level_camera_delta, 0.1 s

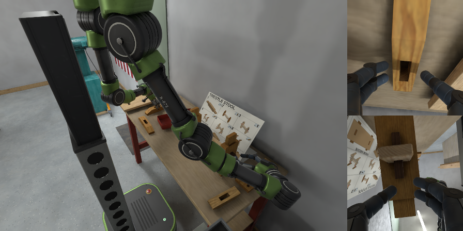R 292 631 548, -56 28 78, -82 -2 -57, 27, tips 0 -22 145, 12 22 147, -12 22 147. L -168 777 1265, 28 94 19, -57 0 82, 52, tips 0 34 145, 12 -35 146, -12 -35 146. Base. Camera 833, -1 57 82, 100 2 0

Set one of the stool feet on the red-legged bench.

R500500500500500500499t500500500i500500499m500500501 L505518504500500500498t500503500i500499500m500499500 B500500500
